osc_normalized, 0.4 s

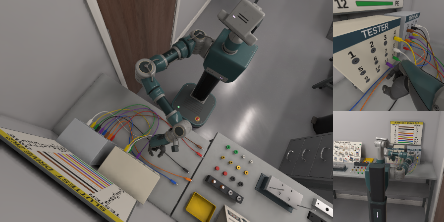R 666 -24 91, 52 27 -81, 39 -92 -5, 9, tips 15 29 124, 15 64 126, 6 43 74, -10 40 66, -21 39 59. Base. Camera 704 -1 1003, -28 -11 -95, -55 84 6

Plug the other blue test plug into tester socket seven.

[0.061, 0.467, -0.089, -0.019, -0.044, 0.649, 0.81, 0.000, 0.000, 0.000, 0.000, 0.000, 0.000, 0.000, 0.000, 0.000, 0.000, 0.000, 0.000, 0.000, 0.000, 0.000, 0.000, 0.000, 0.000]
